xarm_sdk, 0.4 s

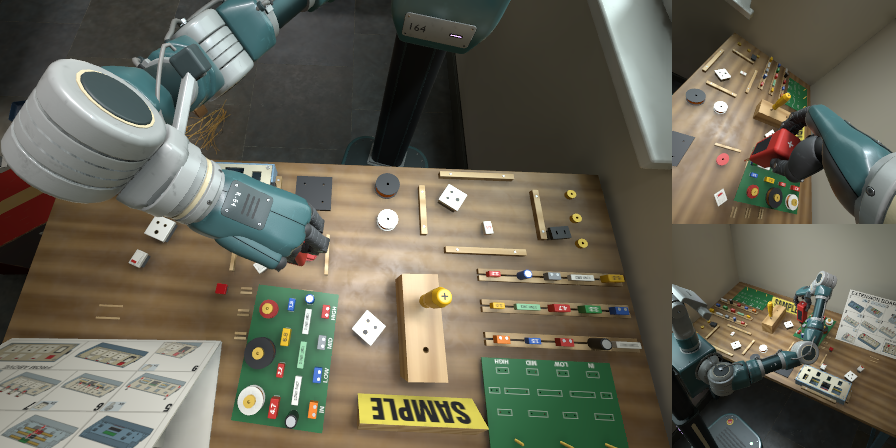R 603 -110 294, 0 1 -100, -4 100 1, 36, tips 15 21 124, 24 71 125, 6 71 125, -10 42 56, -22 42 51. Base. Camera 694 -20 667, -31 -9 -95, -28 96 1
arm.set_servo_cartesian([603.0, -109.6, 294.1, 179.4, 0.3, -177.6])
arm.set_gripper_position(315)
arm.move_thumb(15.0, 20.8, 124.2)
arm.move_index(23.9, 71.3, 125.2)
arm.move_middle(6.0, 71.5, 125.1)
arm.move_ring(-10.4, 42.2, 56.2)
arm.move_little(-22.0, 42.0, 51.0)
base.move(0.0, 0.0, 0.0)

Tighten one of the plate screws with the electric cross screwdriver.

arm.set_servo_cartesian([603.6, -106.8, 294.8, 179.5, 0.2, -177.5])
arm.set_gripper_position(183)
arm.move_thumb(19.1, 60.2, 109.1)
arm.move_index(21.6, 50.6, 119.1)
arm.move_middle(5.3, 51.8, 117.8)
arm.move_ring(-10.1, 42.1, 56.5)
arm.move_little(-21.5, 41.6, 51.2)
base.move(-47.1, -24.8, -7.0)
